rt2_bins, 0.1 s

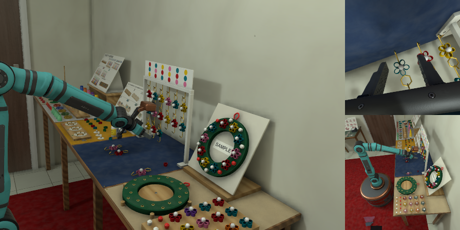R 781 131 89, 79 21 -57, -13 98 17, 56. Base. Camera 91 -1139 601, 54 80 -26, 84 -54 6

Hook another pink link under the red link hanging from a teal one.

0 117 128 129 130 143 132 126 128 128 128
